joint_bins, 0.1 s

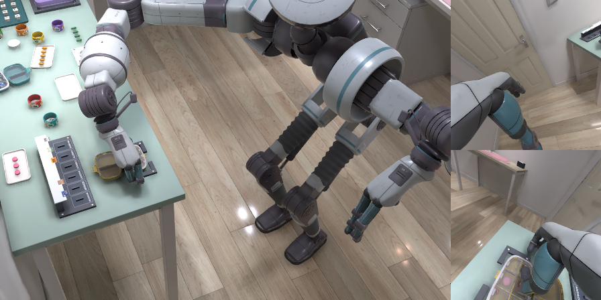R joints 119 51 -88 104 107 -60 -28, 690 -115 814, -15 -2 -99, 22 97 -5, 24, tips 24 27 133, 25 89 135, 9 54 92. L joints -10 71 92 132 94 -98 24, 420 511 1088, 0 0 -100, -100 0 0, 119, tips 21 14 152, 30 -130 154, 6 -130 154. Torso joints 287. Base. Camera 1146 822 2066, -44 -50 -74, -79 62 4

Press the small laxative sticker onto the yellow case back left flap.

128 128 128 128 128 128 128 50 128 128 128 128 128 128 128 128 128 128 128 128 128 128 128 128 255 128 128 128 128 128 128 128 128 128 128 128 128 128
